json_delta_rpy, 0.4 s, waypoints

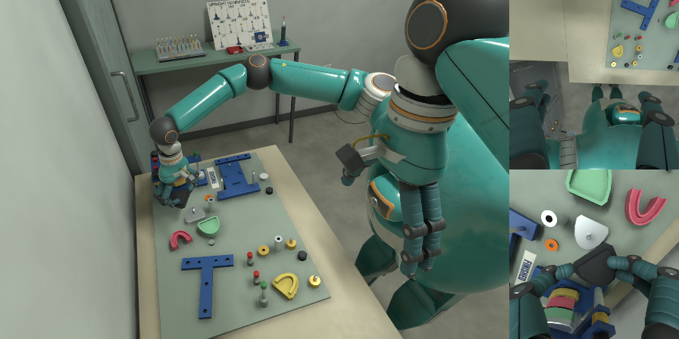R 607 -304 76, 1 0 -100, 83 56 1, 48, tips 0 -35 133, 12 24 129, -12 37 133. L 342 146 407, 0 0 -100, 0 -100 0, 126, tips 0 75 145, 12 -74 147, -12 -74 147. Base. Camera 565 336 707, -21 -72 -66, -95 30 -2

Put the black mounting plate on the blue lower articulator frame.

{"right": {"position": {"x": -92.2, "y": -42.5, "z": 46.3}, "rotation": {"roll": -0.2, "pitch": -0.2, "yaw": -31.7}, "grip": 0.26, "thumb": {"thumb_x": 0.0, "thumb_y": 8.8, "thumb_z": -3.3}, "index": {"index_x": 0.0, "index_y": -2.0, "index_z": -0.2}, "middle": {"middle_x": 0.0, "middle_y": -14.1, "middle_z": -5.5}}, "left": {"position": {"x": -0.1, "y": 0.2, "z": -0.6}, "rotation": {"roll": 0.1, "pitch": 0.1, "yaw": 0.0}}, "base": {"forward": -0.1, "left": 0.0, "turn_left": 0.0}}
